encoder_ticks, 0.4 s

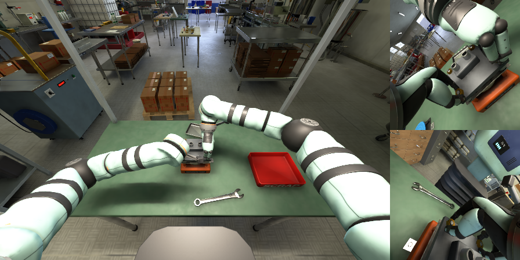R joints 77 29 -71 74 155 -122 -68, 419 -55 122, 0 -1 -100, -99 17 0, 7, tips 13 25 104, 13 52 106, 6 37 53. L joints 53 32 -57 122 70 -129 125, 419 50 122, -1 0 -100, -100 -1 1, 6, tips 14 -26 104, 13 -53 105, 6 -37 53. Torso joints 289. Base. Head 0 42. Camera 118 0 598, 69 0 -73, 0 -100 0
2927,2380,1237,2893,3807,665,1274,7,13,25,104,13,52,106,6,37,53,2648,2408,1396,3434,2845,578,3468,6,14,-26,104,13,-53,105,6,-37,53,289,0,0,2048,2048,2526

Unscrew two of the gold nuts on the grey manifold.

2830,2520,1311,3083,3585,1044,1542,13,14,21,104,13,55,106,6,37,53,2637,2545,1434,3428,2831,1075,2752,11,14,-23,105,13,-55,105,6,-36,54,289,0,0,2048,2048,2526
